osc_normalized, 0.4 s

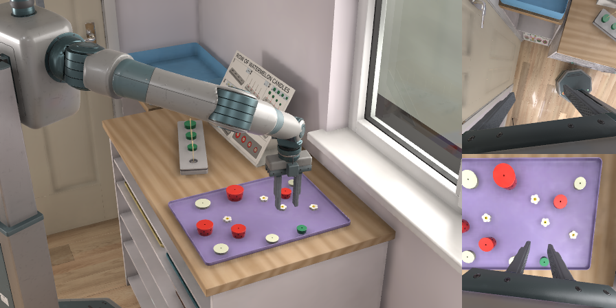R 484 -597 71, 0 2 -100, 85 -52 -1, 45. L 384 545 435, 0 0 -100, 0 -100 0, 128. Base. Camera -868 -1659 1238, 63 60 -50, 69 -73 -1

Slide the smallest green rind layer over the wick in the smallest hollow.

[-0.048, -0.282, -0.095, 0.000, 0.000, 0.000, 0.30, 0.000, -0.002, 0.001, 0.000, 0.000, 0.000, -1.00, 0.000, 0.000, 0.000]
